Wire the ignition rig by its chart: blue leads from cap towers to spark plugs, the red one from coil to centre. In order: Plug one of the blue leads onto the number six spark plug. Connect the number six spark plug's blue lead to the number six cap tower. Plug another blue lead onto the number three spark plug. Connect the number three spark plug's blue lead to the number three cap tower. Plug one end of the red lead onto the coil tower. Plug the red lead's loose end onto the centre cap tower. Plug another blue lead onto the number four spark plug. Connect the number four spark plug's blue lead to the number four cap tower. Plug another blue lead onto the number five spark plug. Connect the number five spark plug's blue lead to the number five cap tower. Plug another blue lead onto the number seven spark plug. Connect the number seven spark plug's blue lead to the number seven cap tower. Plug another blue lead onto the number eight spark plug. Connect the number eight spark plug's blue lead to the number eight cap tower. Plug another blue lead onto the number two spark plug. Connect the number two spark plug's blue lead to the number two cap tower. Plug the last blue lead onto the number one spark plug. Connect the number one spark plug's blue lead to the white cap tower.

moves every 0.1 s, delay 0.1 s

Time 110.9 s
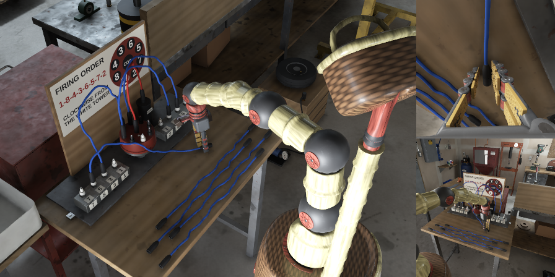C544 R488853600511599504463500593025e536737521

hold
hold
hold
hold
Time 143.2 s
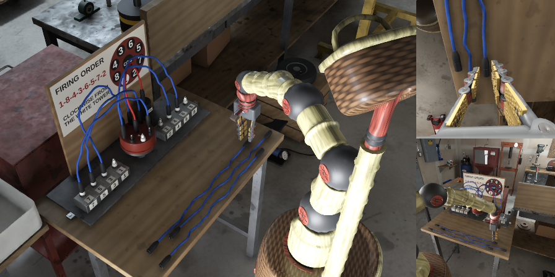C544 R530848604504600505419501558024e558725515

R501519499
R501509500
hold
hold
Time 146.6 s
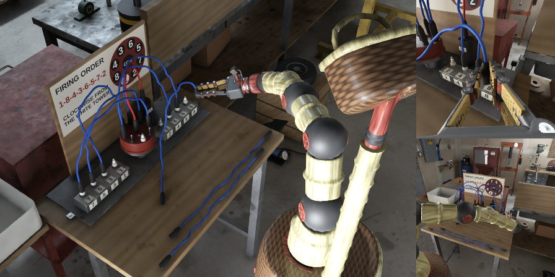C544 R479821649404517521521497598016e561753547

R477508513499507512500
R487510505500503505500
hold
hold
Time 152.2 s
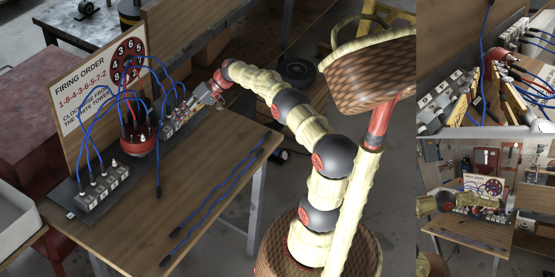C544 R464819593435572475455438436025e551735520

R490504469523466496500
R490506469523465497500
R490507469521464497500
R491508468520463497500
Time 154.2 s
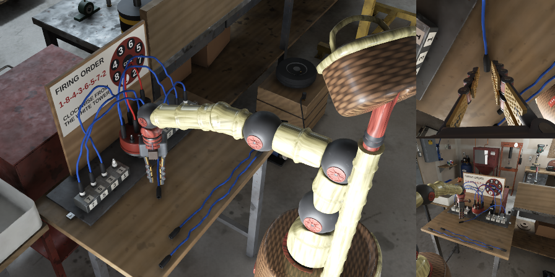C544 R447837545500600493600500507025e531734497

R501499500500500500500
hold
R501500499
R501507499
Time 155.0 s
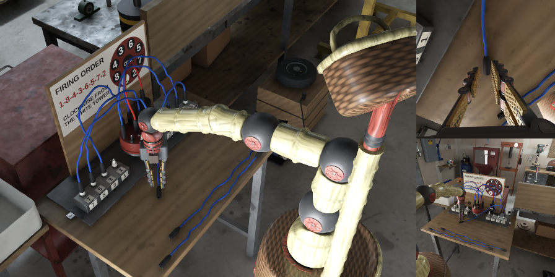C544 R447848545501600493600500507025e529738498

R501520499
R501509499
hold
R501498500
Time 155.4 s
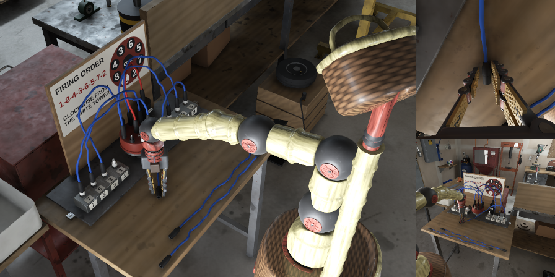C544 R447853544501600493600500507025e528740499

hold
hold
hold
hold
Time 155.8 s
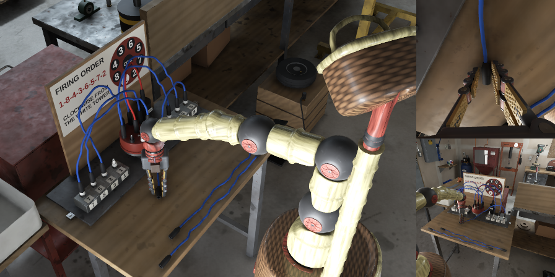C544 R447853545500600493600500507025e528740499

R501498500
hold
Re488485507
hold
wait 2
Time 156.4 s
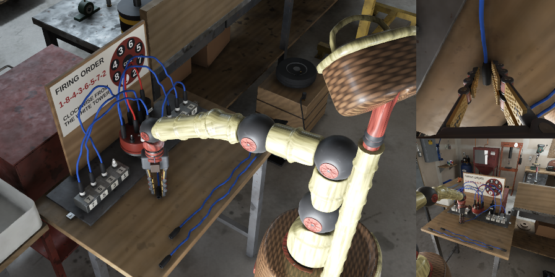C544 R447853545501600493600500507025e528739499

R501498500500500500475
hold
Re492488504
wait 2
Re495495502
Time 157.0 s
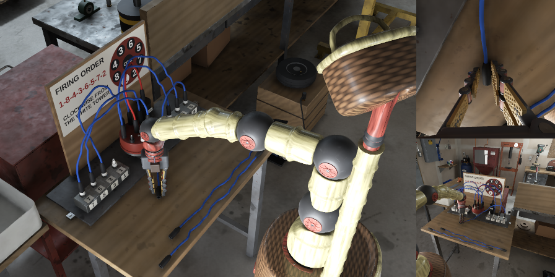C544 R447853545501600493600500507017e527737500

hold
hold
hold
hold
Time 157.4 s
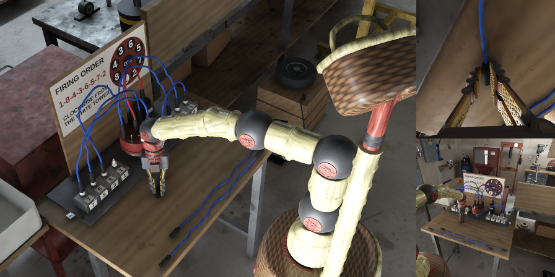C544 R447853545501600493600500507017e526736500

hold
hold
R501493499
R501483499501500500500
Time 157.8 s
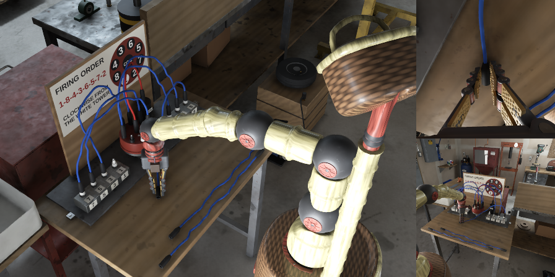C544 R447853545501600493600500507016e527736500

R499471502507499497500
R496461507517496492500
R492459511528495489500
R489461514536495489500
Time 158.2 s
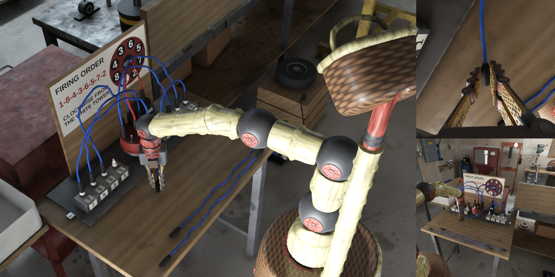C544 R446842547507599508599492510016e526731494

R489464515541495491500
R488464515543494495500
R488464515543492500500
R487462515542489504500
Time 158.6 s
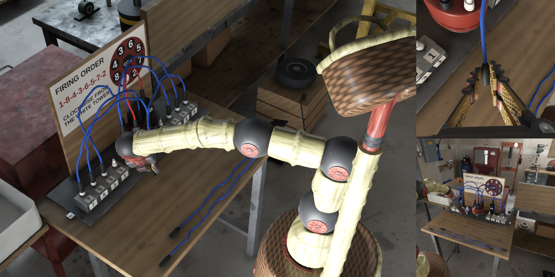C544 R441828553514579559597476508016e525731484

R487462516540487509500
R486461516538484513500
R485462516534480517500
R484463517529476520500
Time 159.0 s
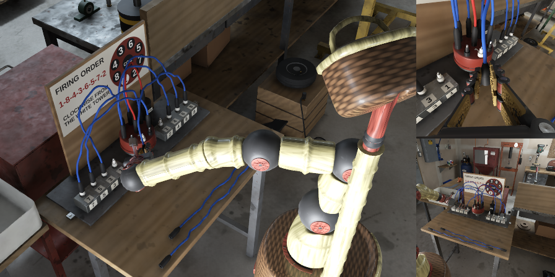C544 R435811560487533594597485518016e533735478

R481474523521477519500
R479491534512483515500
R479505537506490509500
R484511532
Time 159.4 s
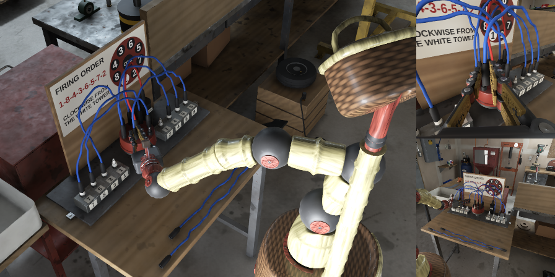C544 R428806570462509592592499538016e533736483

R492509520501498501500
R499502509
hold
Re478475508
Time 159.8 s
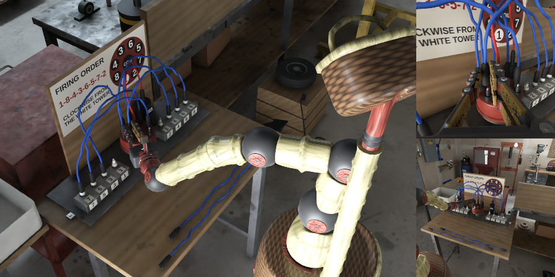C544 R424809577459507591591500541016e530738486

hold
hold
hold
hold
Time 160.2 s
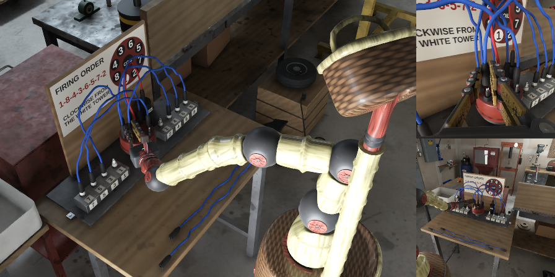C544 R424809577459507591591500541016e530738486

R502498501
R501499501
hold
Re478476508
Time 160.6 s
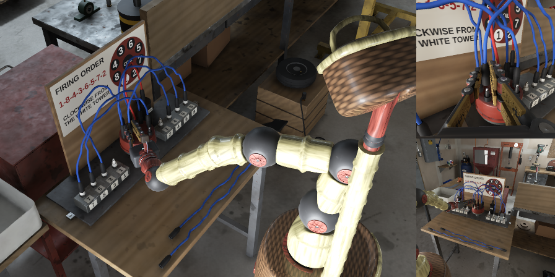C544 R424809577459507591591500541016e530739486

Re478475508
R502498500
hold
R502499500
R502506501499499499500
R502513502498498498500
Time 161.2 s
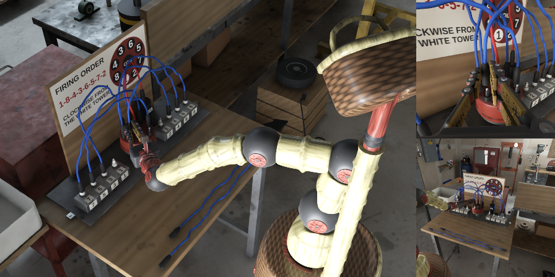C544 R424811578458508591591500542016e530739486

R502518502
R502518501
R503519500498500499500
R504523499496500498500
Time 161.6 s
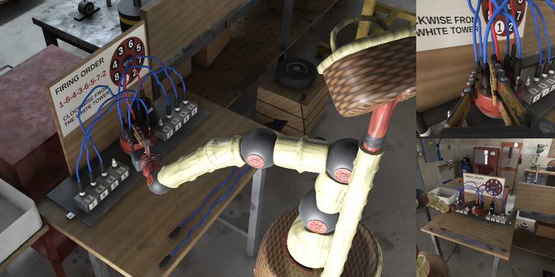C544 R425816578458509590590500543016e528741487

R504527499494500497500
R505532499493500496500
R506533498
R506528498
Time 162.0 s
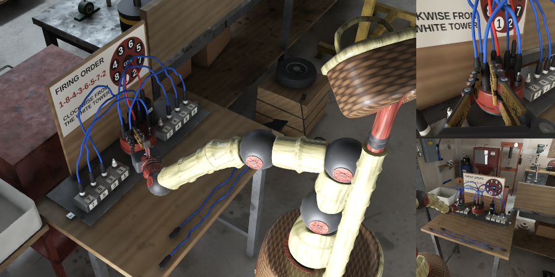C544 R425817578458509590591501542016e527742488

R505521499495500496500
R504512499497500497500
R503504500498500497500
R502497500499500498500
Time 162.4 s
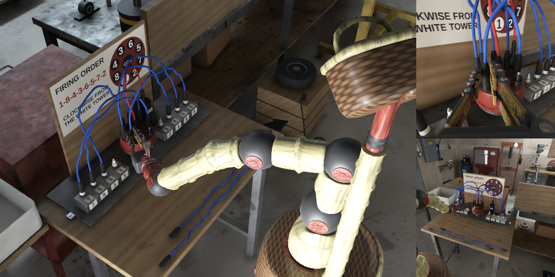C544 R425817578458510590591500542016e527742488

R502495500
R502495500500500500500
Re480475508
hold
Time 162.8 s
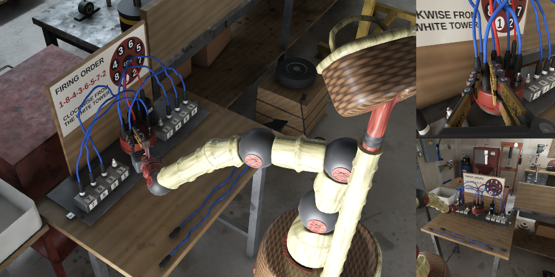C544 R424817578458510590591499542016e528741487

Re479476508
hold
hold
R502495500500500500510
R502495500500500500508
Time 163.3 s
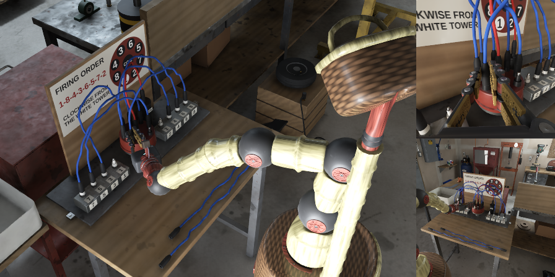C544 R424817578458511590591499542016e528740487

hold
hold
R502501500500500500500
hold
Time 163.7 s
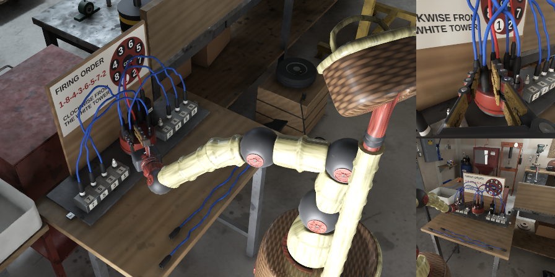C544 R425816578458510590591500542024e529740487

R503498496
R507493487
R515487473
R522483459499501501500
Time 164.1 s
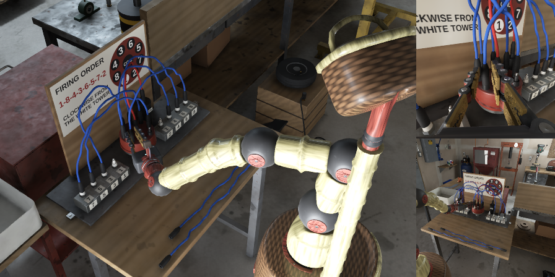C544 R428814571458510590591500543024e532738485

R533485461496505504500
R545492478490513510500
R552501500485521516500
R552507516482526520500
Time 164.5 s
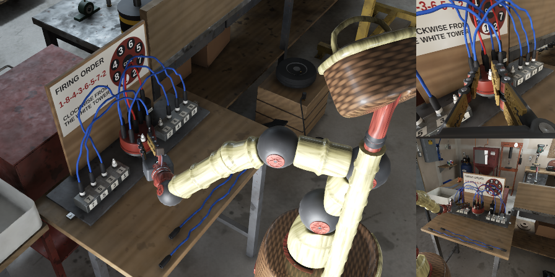C544 R446812563474518595595519523024e540730479

R550512524482528521500
R549511526484529522500
R549510525486530523500
R548509524487531524500
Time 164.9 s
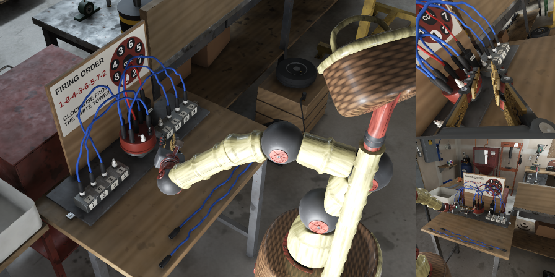C544 R463816572499533594588545485024e542728481

R547510523488532525500
R545510523490533525500
R544510522491533525500
R543509521492533524500
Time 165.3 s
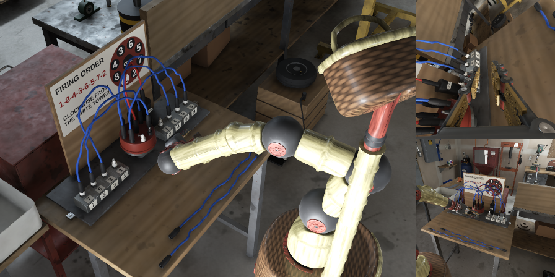C544 R483821582527553581546566441024e542727486

R543509520493533524500
R542508520495534524500
R541508520496534523500
R540508519497534522500
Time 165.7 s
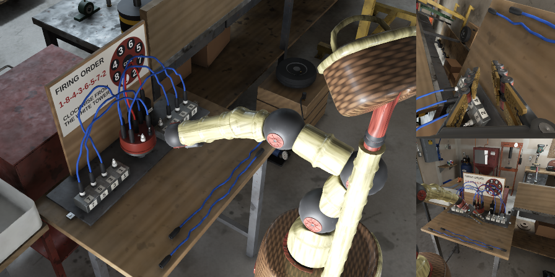C544 R499825590541569560491568427024e544726492

R539509518497535522500
R539507518498536522500
R539507518499536521500
R539508518500536520500
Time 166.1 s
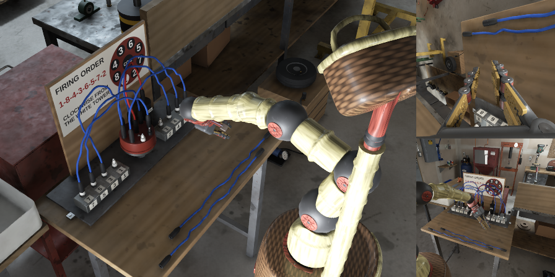C544 R513829596542582539444558441024e547725500

R537508517501536520500
R537507517501536520500
R537507517501536519500
R538507517501537518500
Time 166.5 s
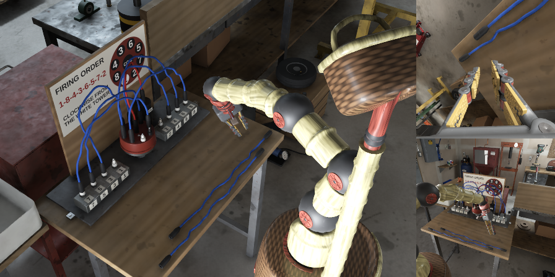C544 R528833604533592520409537480024e553725507

R537507517501537518500
R536507518502537517500
R536507517502537516500
R535506517502536515500
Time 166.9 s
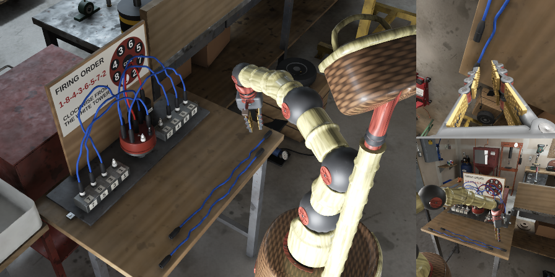C544 R544837612515599507408511537024e560726514

R530505514501530513500
R523504510501523510500
R513502505501514506500
R506499501
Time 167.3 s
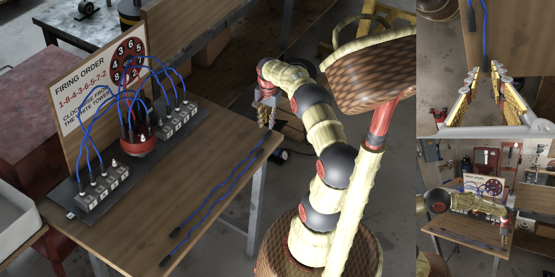C544 R552839616504600505421501561024e565727518

hold
R500498499
R500498499500500500500
R500500499
